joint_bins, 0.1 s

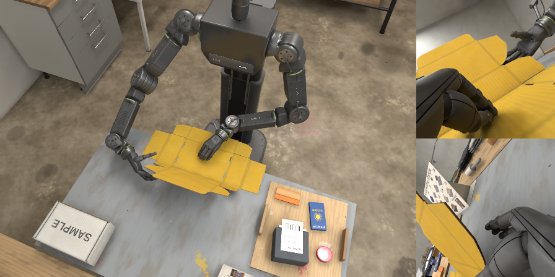R joints 44 28 -43 40 134 -71 7, 586 -159 957, -31 95 8, 86 31 -41, 81, tips 13 -11 103, 18 87 105, 3 90 105, -11 90 102, -24 88 86. L joints 6 25 -62 105 -65 -41 98, 431 -21 872, 62 -36 -70, -72 11 -69, 0, tips 10 -39 103, 18 -41 105, 2 -44 106, -10 -43 102, -24 -40 92. Torso joints 801. Base. Camera 1042 275 2109, -49 -20 -85, -37 93 -1

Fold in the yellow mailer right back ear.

128 128 128 128 128 128 128 255 128 128 128 128 128 128 128 128 128 128 128 128 128 128 128 128 128 128 128 128 128 128 1 128 128 128 128 128 128 128 128 128 128 128 128 128 128 128 128 128 128 128
